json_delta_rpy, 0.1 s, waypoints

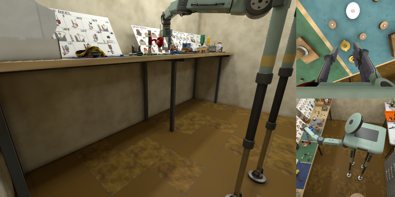R 894 -37 834, 0 0 -100, -32 -95 0, 43. Base. Camera -111 862 802, 78 -55 -30, -58 -82 -2

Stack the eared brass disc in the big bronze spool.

{"arm": {"position": {"x": 0.0, "y": 0.0, "z": -10.0}, "rotation": {"roll": -0.1, "pitch": -0.1, "yaw": -0.3}}, "base": {"forward": -0.6, "left": 0.0, "turn_left": 0.0}}
